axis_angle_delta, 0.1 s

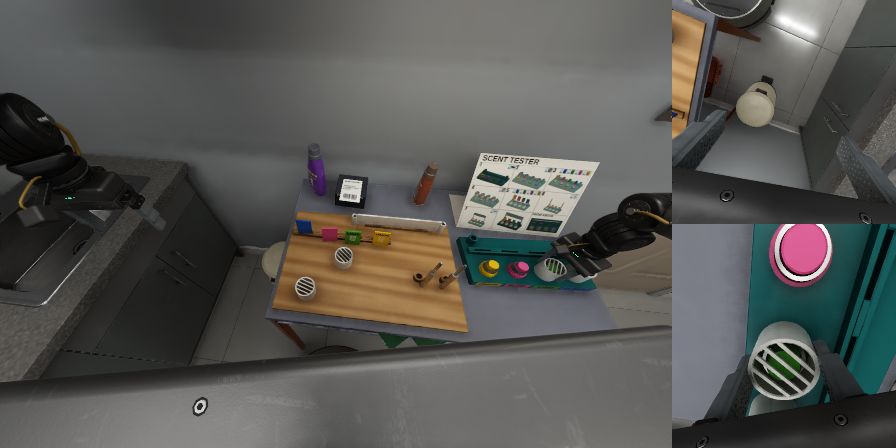R 356 -692 65, 0 0 -100, 97 24 0, 57. L 414 396 337, 0 0 -100, 4 100 0, 110. Base. Camera 121 -4 710, 57 -4 -82, -8 -100 0

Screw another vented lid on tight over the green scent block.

right position: 0.1 0.0 -0.5; rotation: -0.07 -1.00 0.03 0.5; gripper: 7.0
left position: 0.1 -0.1 0.0; rotation: 0.79 0.62 -0.03 0.1
base: 0.0 0.0 0.0
